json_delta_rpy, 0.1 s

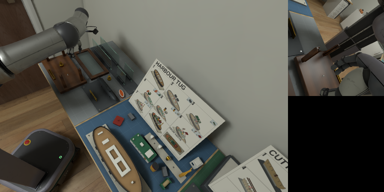R 482 -167 955, 0 1 -100, -99 13 0, 40, tips 12 13 104, 20 66 106, 5 66 105, -8 34 56. Base. Camera -81 -680 1565, 60 9 -80, 34 -93 15

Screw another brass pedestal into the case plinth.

{"arm": {"position": {"x": 2.2, "y": -15.3, "z": -0.2}, "rotation": {"roll": 0.0, "pitch": 0.1, "yaw": 8.3}}}
